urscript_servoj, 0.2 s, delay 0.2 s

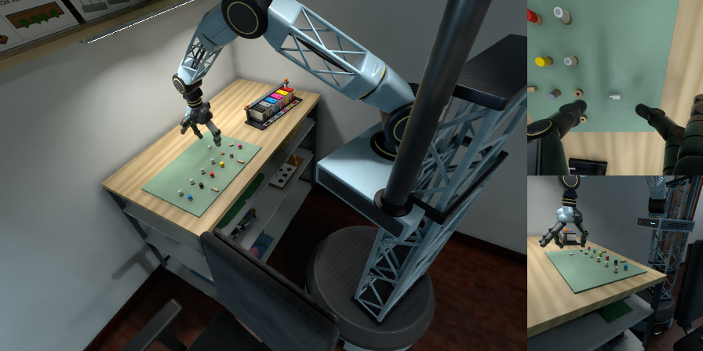R joints -42 51 -23 86 21 48 -5, 740 334 888, 1 -4 -100, 95 30 0, 83, tips 0 -61 176, 30 125 157, 0 45 176, -30 125 157. Torso joints 516. Base. Camera -237 684 1606, 60 -38 -70, -61 -79 -9
servoj([-0.7356, 0.8827, -0.4075, 1.5060, 0.3637, 0.8388, -0.0883])
rq_move(116)
set_thumb([0.000, -0.061, 0.176])
set_index([0.030, 0.125, 0.157])
set_middle([0.000, 0.045, 0.176])
set_ring([-0.030, 0.125, 0.157])
set_torso([0.516])
set_base([0.000, 0.000, 0.0000])

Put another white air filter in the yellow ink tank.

servoj([-0.8059, 0.9482, -0.5299, 1.4527, 0.4600, 0.9248, 0.3853])
rq_move(165)
set_thumb([0.000, -0.047, 0.173])
set_index([0.030, 0.124, 0.157])
set_middle([0.000, 0.027, 0.160])
